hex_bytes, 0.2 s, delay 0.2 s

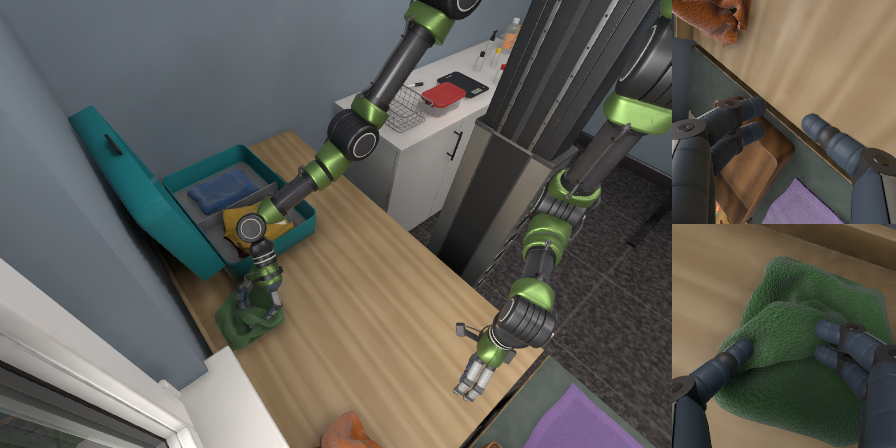R -187 885 427, -27 86 -44, -89 -5 46, 51, tips 0 -35 145, 12 34 147, -12 34 147. L 313 816 219, -38 80 -46, 41 59 69, 30, tips 0 24 145, 12 -23 147, -12 -23 146. Base. Camera 942, 3 77 64, 100 -3 0

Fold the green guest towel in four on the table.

7E27FC82880080080096C800800800800800800800800800800800800800800800C38800800800800800800800800800800800800
